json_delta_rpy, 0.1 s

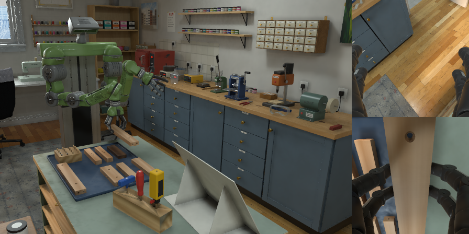R 469 38 134, 0 -1 -100, 0 100 -1, 42, tips 19 -28 145, 18 30 145, -18 30 146, -18 -28 145. L 451 381 355, 48 70 -53, 71 -66 -24, 126, tips 18 74 147, 18 -74 147, -18 -74 147, -18 74 147. Base. Camera 2185 -687 747, -80 54 -28, 56 83 2

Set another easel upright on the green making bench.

{"right": {"position": {"x": -11.6, "y": 16.3, "z": -14.7}, "grip": 0.22}}
